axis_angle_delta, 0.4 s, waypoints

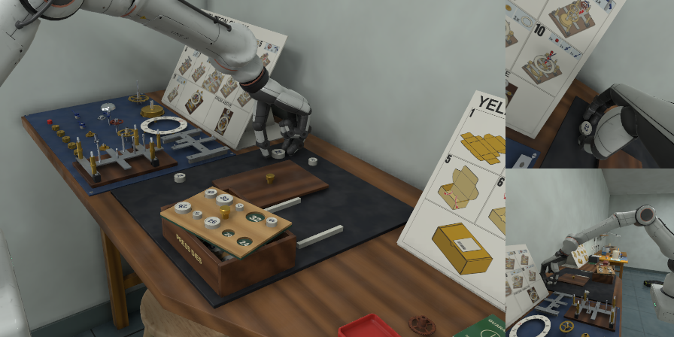R 799 214 30, 0 0 -100, 100 0 0, 37, tips 22 37 177, 34 96 178, 9 95 178, -14 57 93, -30 55 85. Base. Camera 178 -754 555, 44 78 -45, 87 -49 1

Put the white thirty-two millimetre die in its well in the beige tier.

position: 0.1 0.0 0.0; gripper: 3.1; thumb: 0.0 0.5 -0.1; index: 0.0 -0.4 -0.1; middle: 0.0 -0.2 -0.1; ring: 0.0 0.1 -0.2; little: 0.1 0.0 -0.3
base: 0.0 0.0 0.0
